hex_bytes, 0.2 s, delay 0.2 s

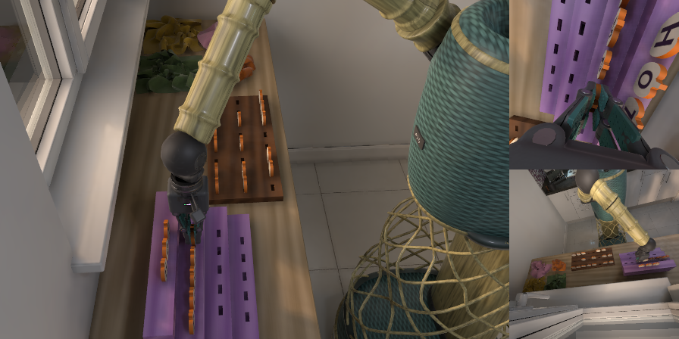R -129 893 739, 0 100 1, -100 0 -6, 7. Camera 1026, 1 69 72, 100 -1 0

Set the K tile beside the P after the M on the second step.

80080483A800800800FED
